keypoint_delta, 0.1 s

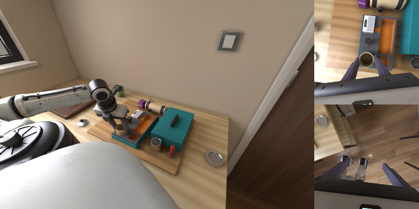R 309 277 -63, 0 100 0, 58 0 -81, 128. L -180 446 445, 6 96 27, 98 0 -21, 55. Base. Head 54 34. Camera 1279, 0 57 82, 100 0 0

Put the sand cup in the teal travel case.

L500505500492500502508500498 B500500500 E499500
